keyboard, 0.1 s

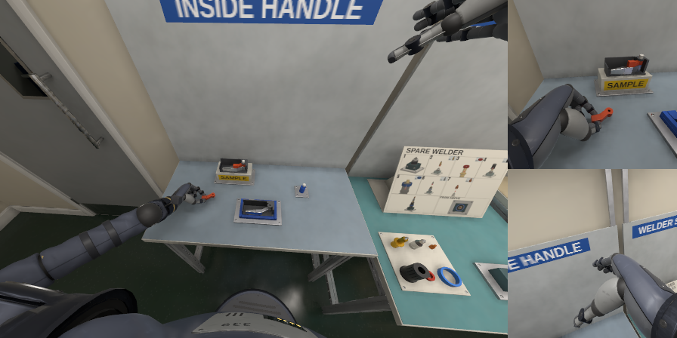R 245 61 332, -51 59 63, 61 -26 75, 96, tips 15 -12 123, 21 106 124, 4 106 125, -13 107 122, -28 104 102. L -213 612 383, 58 78 22, 15 16 -98, 3, tips 15 -33 124, 16 -57 126, 6 -44 66, -10 -41 59, -21 -41 53. Base. Head 7 49. Camera 649, 0 75 66, 100 0 0

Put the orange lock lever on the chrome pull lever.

L> r2 x3
